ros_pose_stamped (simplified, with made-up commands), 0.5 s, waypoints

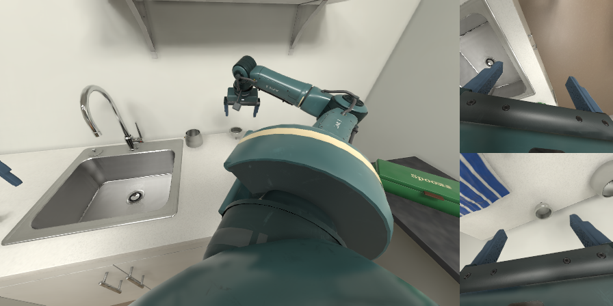R 284 -669 1147, 18 -40 -90, 93 37 1, 110. L 480 -21 1233, 0 0 -100, 0 100 0, 110. Base. Head -65 39. Camera 65 -78 1434, 32 -71 -63, -91 -42 0
right_pose: {position: {x: 0.2840, y: -0.6691, z: 1.1471}, orientation: {x: 0.547, y: 0.806, z: -0.121, w: 0.191}}
right_gripper: {position: 0.1100}
left_pose: {position: {x: 0.4805, y: -0.0210, z: 1.2333}, orientation: {x: -0.001, y: 1.000, z: 0.000, w: 0.000}}
left_gripper: {position: 0.1100}
base: {forward: 0.0000, left: 0.0000, turn_left: 0.000}
head: {pan: -1.140, tilt: 0.681}

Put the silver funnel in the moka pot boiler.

right_pose: {position: {x: 0.3404, y: -0.7805, z: 1.0244}, orientation: {x: 0.550, y: 0.804, z: -0.123, w: 0.191}}
right_gripper: {position: 0.1040}
left_pose: {position: {x: 0.4802, y: -0.0214, z: 1.2333}, orientation: {x: -0.001, y: 1.000, z: 0.000, w: 0.000}}
base: {forward: -0.0001, left: 0.0001, turn_left: 0.000}
